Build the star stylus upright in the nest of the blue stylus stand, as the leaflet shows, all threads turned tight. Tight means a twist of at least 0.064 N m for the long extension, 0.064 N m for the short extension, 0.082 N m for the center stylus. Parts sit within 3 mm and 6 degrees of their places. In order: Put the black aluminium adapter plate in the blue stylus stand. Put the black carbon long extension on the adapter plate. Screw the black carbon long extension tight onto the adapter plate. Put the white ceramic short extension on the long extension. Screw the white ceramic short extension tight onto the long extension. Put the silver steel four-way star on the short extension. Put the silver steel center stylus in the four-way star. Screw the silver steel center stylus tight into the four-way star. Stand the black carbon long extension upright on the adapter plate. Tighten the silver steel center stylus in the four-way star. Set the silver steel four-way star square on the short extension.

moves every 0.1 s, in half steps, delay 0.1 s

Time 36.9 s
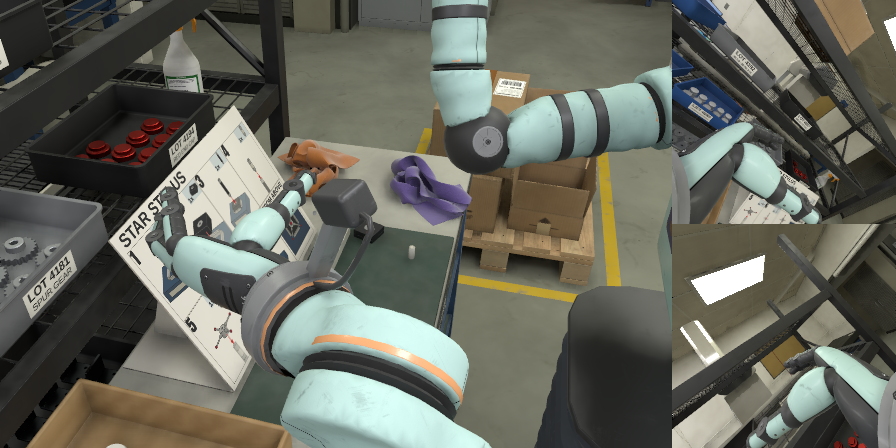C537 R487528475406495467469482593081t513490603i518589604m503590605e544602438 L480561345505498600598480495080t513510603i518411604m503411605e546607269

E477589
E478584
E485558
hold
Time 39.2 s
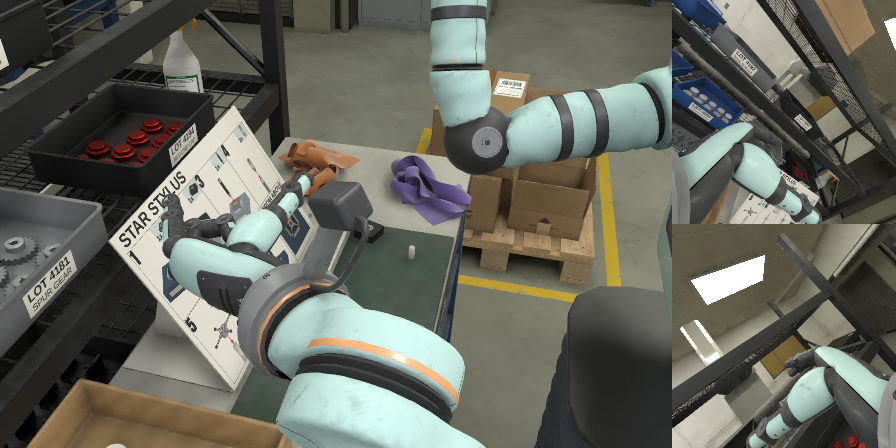C537 R487528475406495467469482593077t513490603i516589604m503569603e544602438 L479561345505498600598480495060t513510603i513413604m505463562e546607269

Rm502468462
Rm502487475
hold
Rm500499495
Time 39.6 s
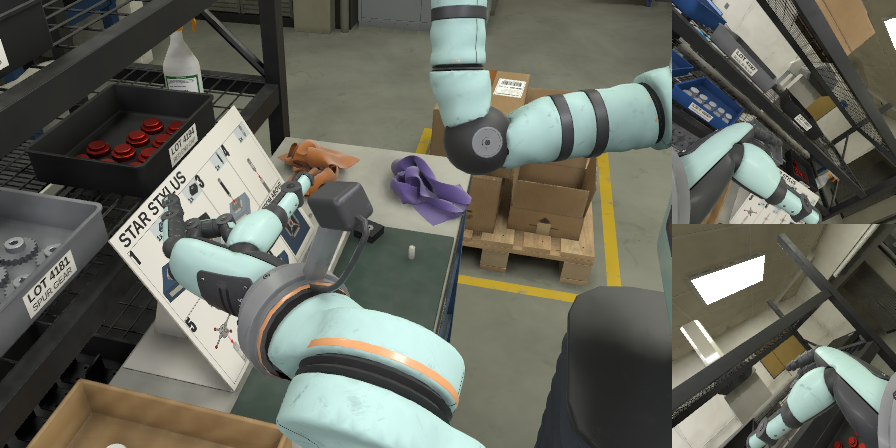C537 R487528475406495467469482593060t513490603i513587604m505537566e544602438 L479561345505498600598480495060t513510603i513413604m505463562e546607269

hold
R503498505503500501500
R501502513508500502500e500514523
R496510525515500503500e502530552
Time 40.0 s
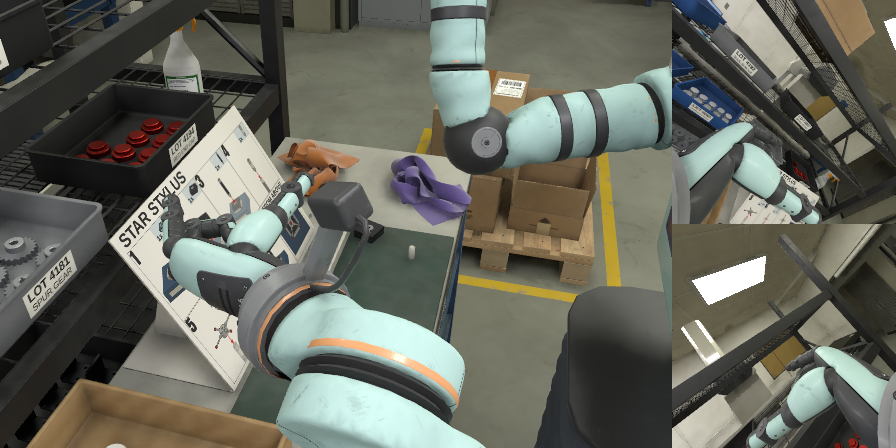C537 R486528476406495467469479593060t513490603i513587604m505536562e544603440 L479561345505498600598480495060t513510603i513413604m505463562e546607269

R488522535525498504500e508548578
R480542541533494502500e521564601
R476574542541490495500e540580622
R473610541546484488500e566590640
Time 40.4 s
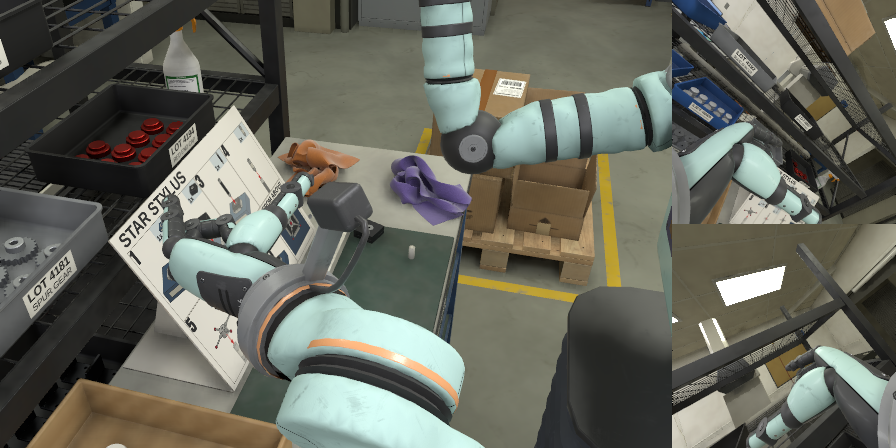C537 R482539483407504464466457584060t513490603i513587604m505536562e548616461 L479561345505498600598480495060t513510603i513413604m505463562e546607269

R472652539544478480500e595590646
R481698539538474469500e627584646
R499736542528470456500e650566637
R527762551517472449500e665542622
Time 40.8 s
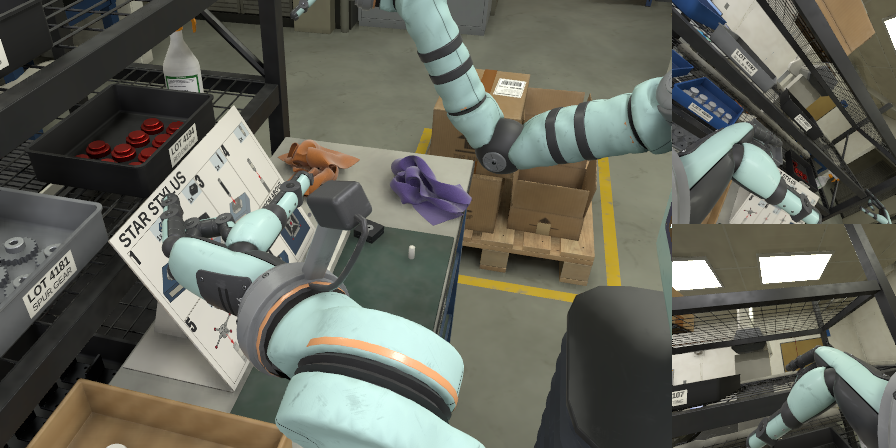C537 R478589493422541453438449559060t513489603i513587604m505536562e574635491 L479562345505498600598480495060t513510603i513413604m505463562e546608269

R560772560505476444500e673516604
R591760566495484443500e663490584
R613734569490492446500e647470563
R621696567487500452500e621460546
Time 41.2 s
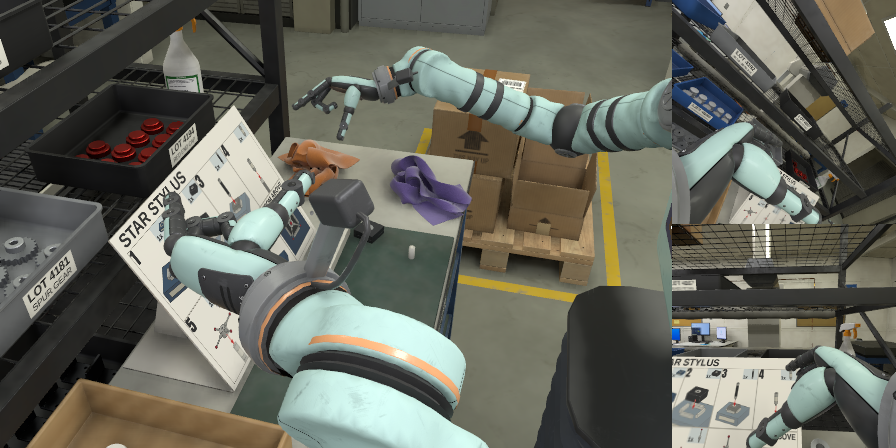C537 R499644507448565444418481554060t513489603i513587604m505536562e610635510 L480561346505498600598480495060t513510603i513413604m505463562e546608269

R613652557489506460500e592456532
R592608544492506470500e563462521
R562560527495504480500e535474512
R529526511498502489500e515488505
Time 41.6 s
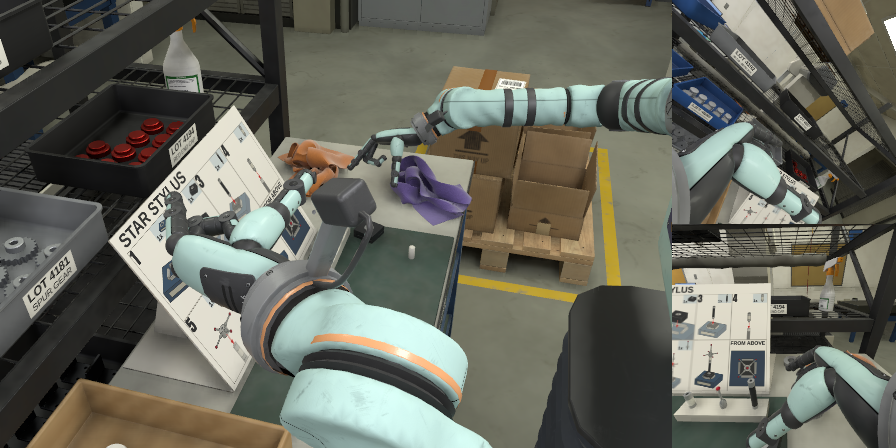C537 R515665515458570443419499558060t513489603i513587604m505536562e625628515 L480561346505498600598480495060t513510603i513413604m505463562e546607269

hold
hold
hold
hold
hold
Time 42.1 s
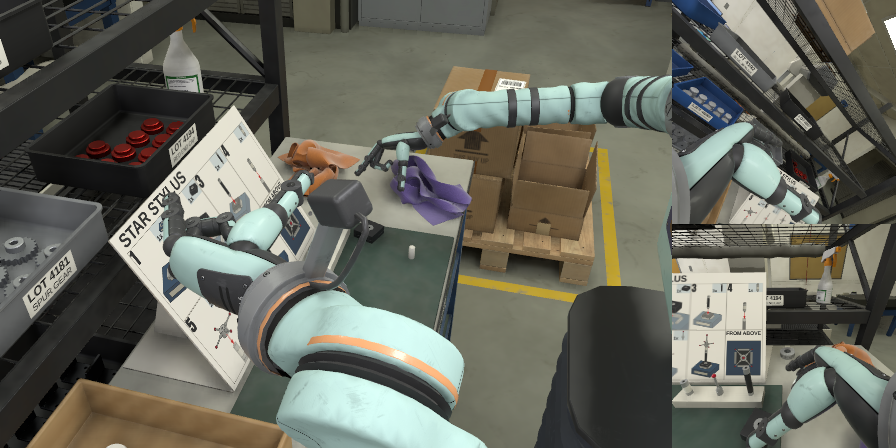C537 R516666515459571443419500558060t513490603i513587604m505536562e626627515 L480561345505498600598480495060t513510603i513413604m505463562e546607269

R502496499
R502494499
R503494498
hold
R502496499
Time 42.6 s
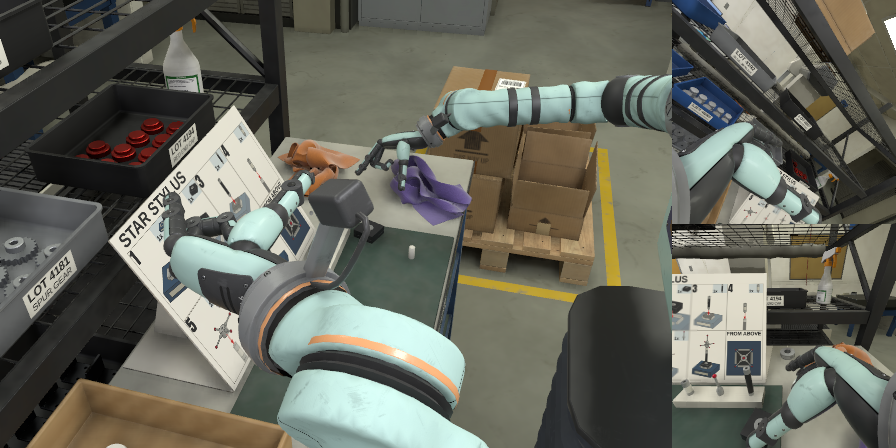C537 R516665515459571443419500558060t513489603i513587604m505536562e626627515 L479561345505498600598480495060t513510603i513413604m505463562e546607269

hold
R502500499t500503501i500497501 Lt500497501i500503501
R499514494t500508501i500491501 Lt500492501i500509501
R494532490t500511501i500488501 Lt500489501i500512501
R490552483t500512501i500489500 Lt500488501i500510500
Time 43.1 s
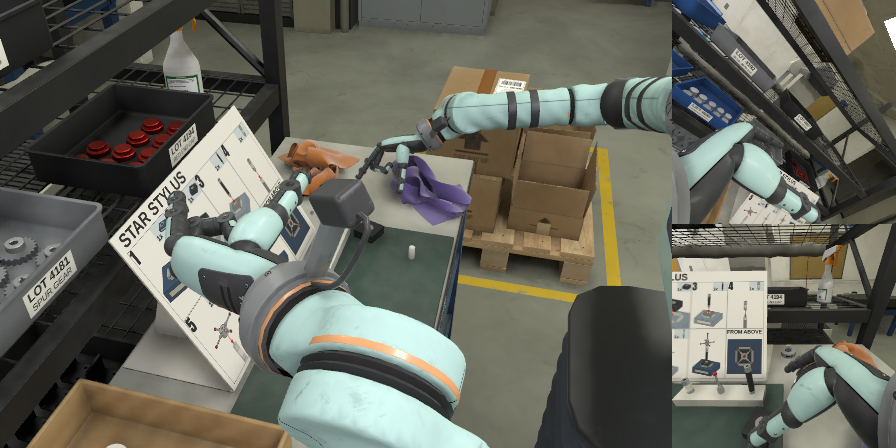C537 R516669514459571443419500558049t513496605i513579606m505536562e625629514 L480561345505498600598480495049t513504605i513421607m505463562e546607269

R488562479t500503500i501500500 Lt500489500
R492554482t500508500i500495500m500500498 Lt500489500i500506499
R495536487t500503500i500498500m500501500 Lt500489500i500509500
R499516494i500497500m500500501 Lt500490500i500511500
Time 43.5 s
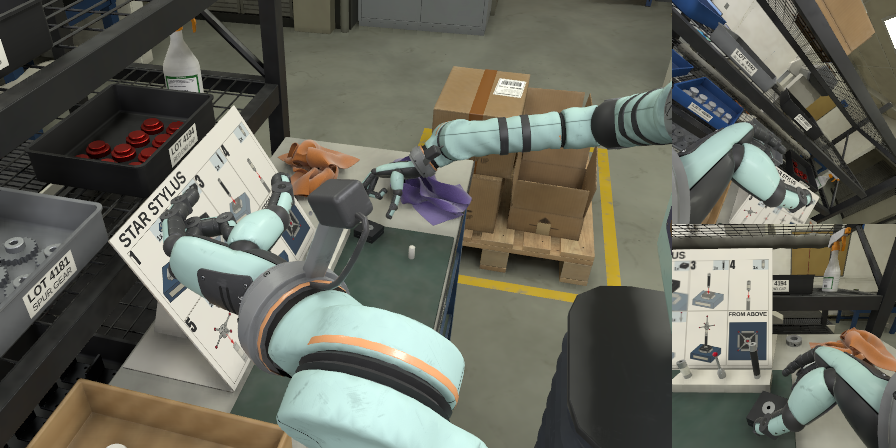C537 R513681510459571443419500558038t513505605i513573606m505537561e622637510 L479561345505498600598480495031t513491605i513430606m505463562e546607269

Rt500503500i500499500m500500501 Lt500491500i500511500
Rt500508500i500493500m500500498 Lt500491500i500513500
Rt500499500i500501500m501500500 Lt500491500i500507500
Rt500504500i500495500m500500499 Lt500491500i500507500
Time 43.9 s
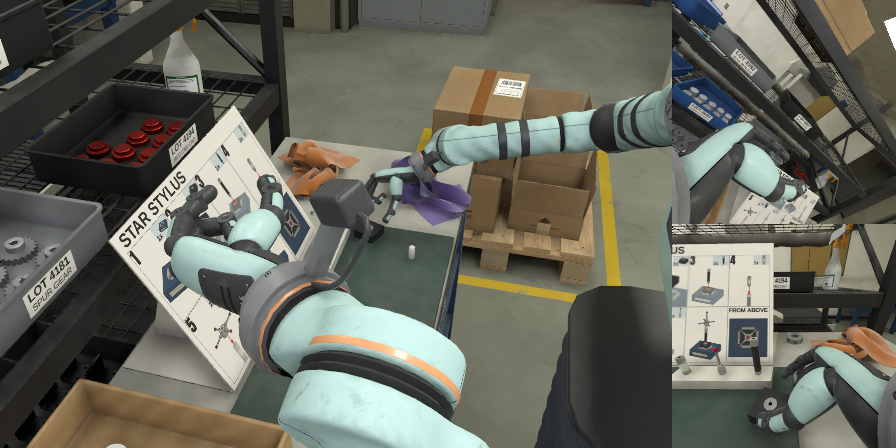C537 R513682510459571443419500558031t513509605i513569606m505537561e622637510 L480561345505498600598480495014t513480605i513444606m505463562e546607269

Rt500496500i500504500m500500501 Lt500496499i500506499
L504496500t500493498i501511497m500500498
Rm500500501 L506494499t500499499i500502499m501500500
R502498499 Lt500499500i500498500m500500501
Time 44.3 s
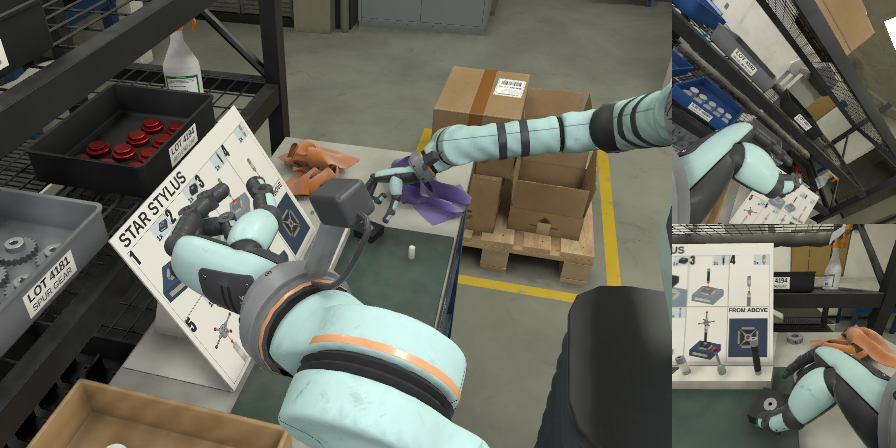C537 R513682510459571443419500558036t513506605i513572606m505537562e622637510 L480561345505498600598480495003t513473604i514452604m505463561e546607269

hold
hold
hold
R501504497
R499512494
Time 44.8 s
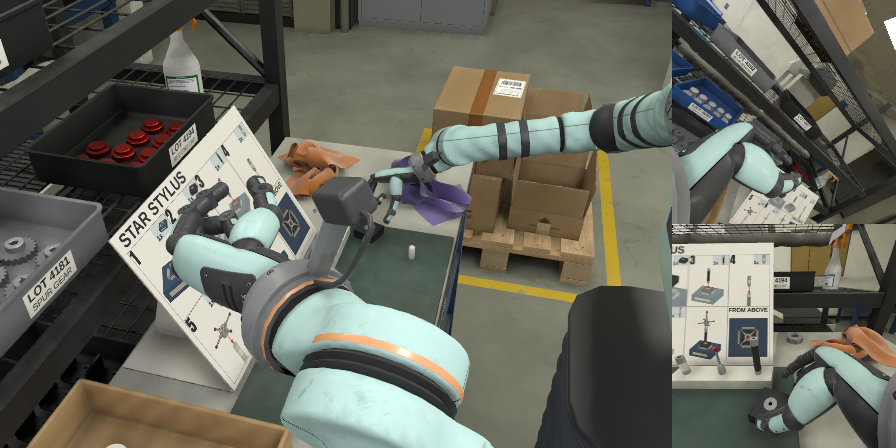C537 R513682510459571443419500558037t513505605i513573606m505537562e621637509 L480561345505498600598480495006t513474604i513448605m505463563e546607269

R496520493
R495526491
R498522492
R500514496
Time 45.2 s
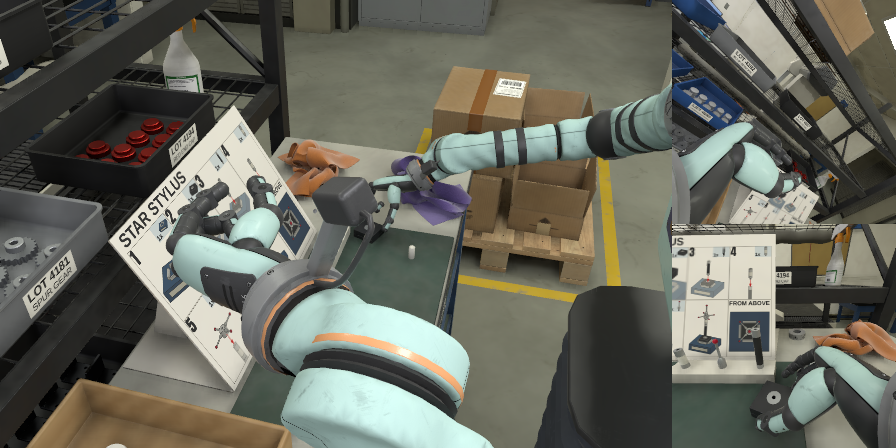C537 R512687508459571443419500558037t513505605i513573606m505537562e620641507 L480561345505498600598480495006t513474604i513448605m505463563e546607269

R501504497
hold
hold
Rt500501500
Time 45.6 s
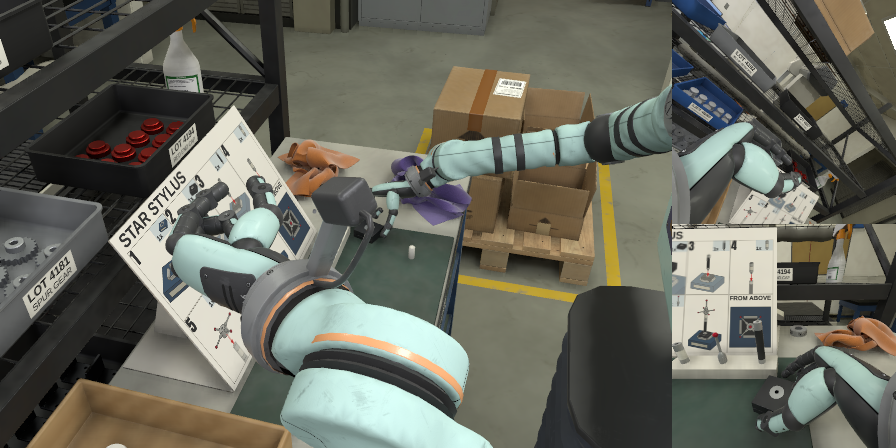C537 R512689508459571443419500558035t513507605i513572606m505537562e619641507 L480561345505498600598480495006t513474604i513448605m505463563e546607269

Rt500503500i500498500
hold
Rt500503500
Rt500503500i500498500
Ri500497500
Rt500503500
Rt500503500i500497500
Rt500503500i500496500
Rt500504500i500496500
Rt500499500i500495500
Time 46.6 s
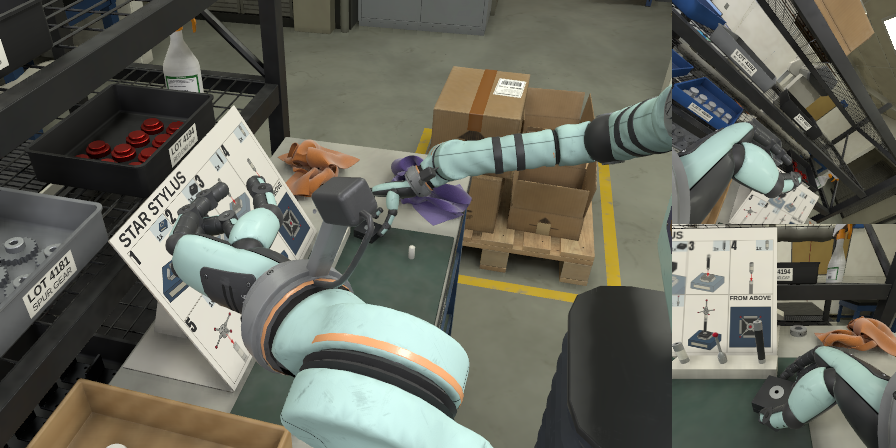C537 R512689508459571443419500558028t513511605i513566606m505537562e619641507 L480561345505498600598480495006t513474604i513448605m505463563e546607269

Rt500502499i500497499
Rt500507499i501492499m500500498
Rt500514498i501488498m500500497
Rt501515498i501487498
R503492501t501516497i501486497m500500497
R503486501m500500497
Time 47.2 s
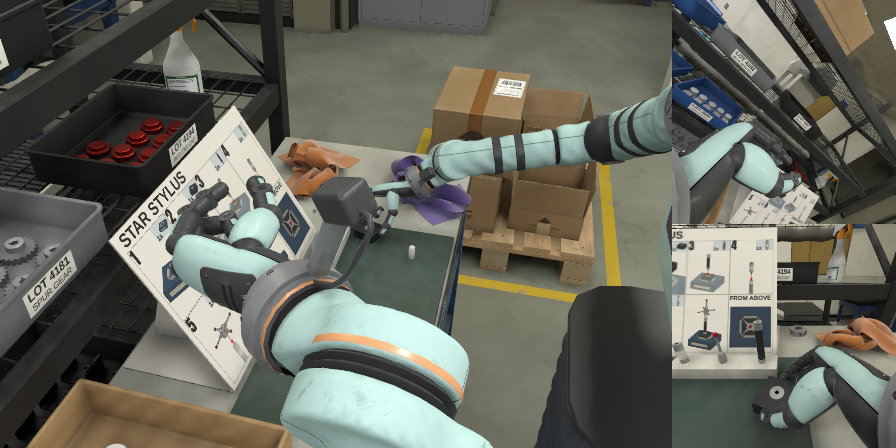C537 R512688508459571443419500558025t513513604i513564605m505537559e619641507 L480561345505498600598480495006t513474604i513448605m505463563e546607269

R505474504
R507462508t501514498i502485497m500500497
R511452512
R514446517
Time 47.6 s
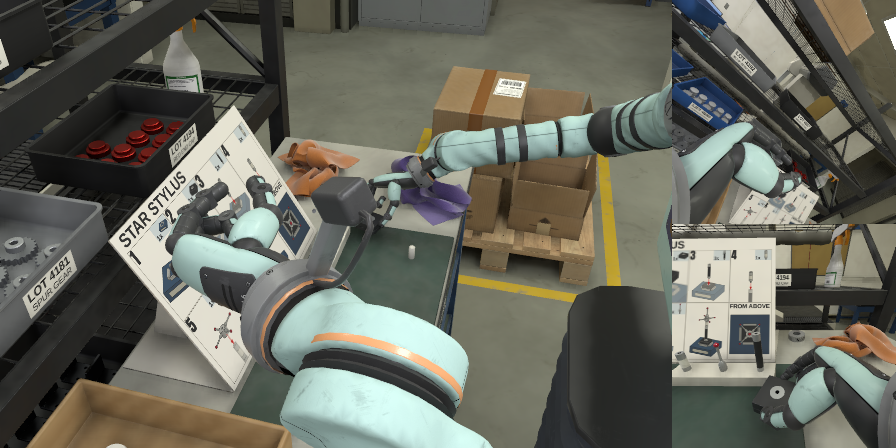C537 R513681509459571443419500559025t513513604i513564605m505537556e622637510 L480561345505498600598480495006t513474604i513448605m505463563e546607269

R513456515m500500498
R509470508
R505482504
Rm500501498
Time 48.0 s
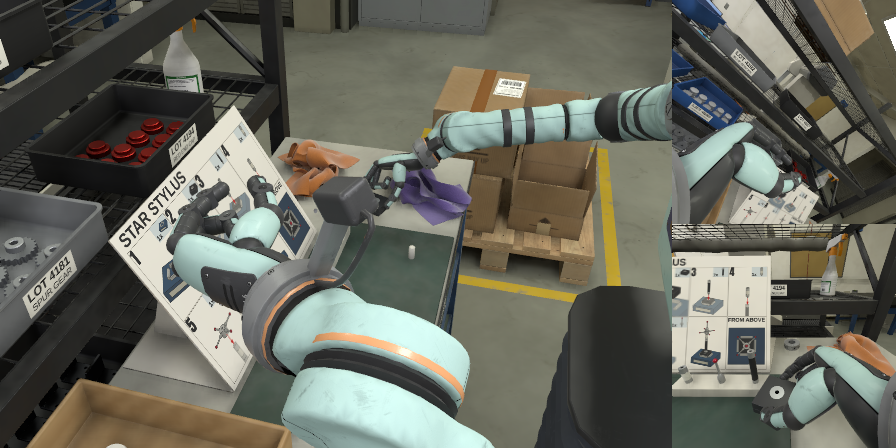C537 R515675512459571443419500559025t513513604i513564605m505537554e624633512 L480561345505498600598480495006t513474604i513448605m505463563e546607269

hold
hold
R500496479500498500500
R497496455500494500500
